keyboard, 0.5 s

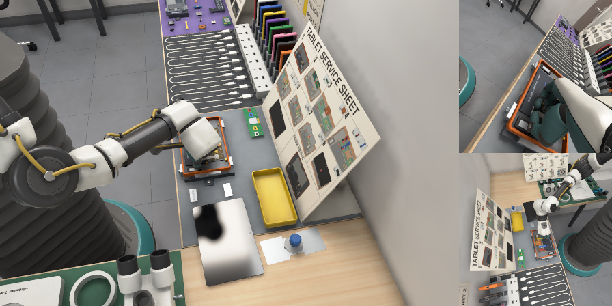R -105 763 613, 0 100 0, -18 0 98, 1, tips 18 35 106, 18 58 107, 6 43 72, -10 41 64, -21 39 58. Base. Camera 1541, -1 77 64, 100 2 0

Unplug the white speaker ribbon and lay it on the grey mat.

> r3 x1 thumb 0 2 0 index 0 -1 0 middle 0 0 -5 ring 0 0 -4 little 0 0 -4
